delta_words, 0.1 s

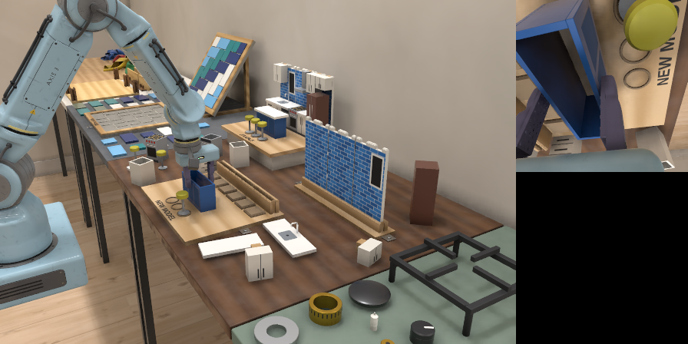R -184 496 1145, 0 100 0, -88 0 -48, 51. Base. Camera 568, -1 38 92, 100 2 0

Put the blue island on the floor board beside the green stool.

R left 3 up 6 near 1
